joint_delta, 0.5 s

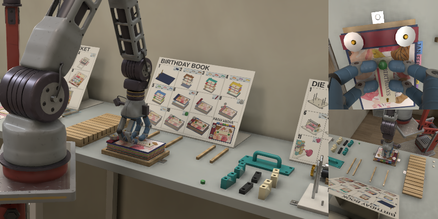R joints -46 30 128 0 21 2, 578 308 44, 0 1 -100, 71 70 1, 17, tips 19 -17 131, 18 16 131, -18 16 130, -18 -16 131. Torso joints 403. Base. Camera 376 -1099 557, 20 94 -27, 98 -19 6

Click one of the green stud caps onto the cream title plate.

R500501500500499500489t500506500i500495500m500495500r500505500 B500500500
